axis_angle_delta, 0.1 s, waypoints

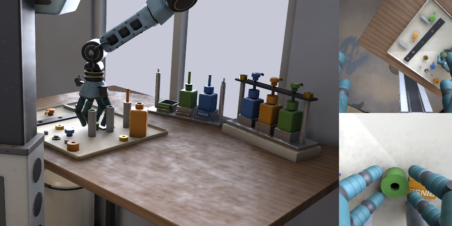R 314 -133 29, 0 0 -100, 79 -62 0, 29, tips 19 -23 131, 19 23 131, -19 22 131, -19 -22 131. L 472 145 453, 0 0 -100, 0 -100 0, 112, tips 19 66 131, 19 -66 131, -19 -66 131, -19 66 131. Base. Camera -1075 -464 478, 96 7 -28, 9 -99 6

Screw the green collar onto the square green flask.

right gripper: 1.3; thumb: 0.0 1.2 0.0; index: 0.0 -1.2 0.0; middle: 0.0 -1.2 0.0; ring: 0.0 1.2 0.0
left position: 0.1 -0.1 -0.1
base: 0.0 0.0 0.0
